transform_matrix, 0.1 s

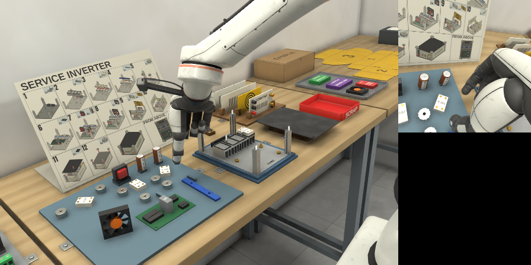R 625 -1 71, 16 12 -98, 67 -74 2, 28, tips 21 32 177, 21 102 178, 9 61 105, -14 57 94, -30 56 85. Base. Camera 9 607 512, 60 -68 -42, -77 -63 -7
matrix: 0.723 0.672 0.160 0.625 0.661 -0.740 0.124 -0.001 0.202 0.016 -0.979 0.071; gripper: 0.028; thumb: 0.021 0.032 0.177; index: 0.021 0.102 0.178; middle: 0.009 0.061 0.105; ring: -0.014 0.057 0.094; little: -0.030 0.056 0.085
base: 0.000 0.000 0.000

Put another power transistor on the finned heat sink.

matrix: 0.721 0.674 0.161 0.625 0.662 -0.739 0.130 0.000 0.206 0.013 -0.978 0.064; middle: 0.009 0.062 0.105; ring: -0.014 0.057 0.093
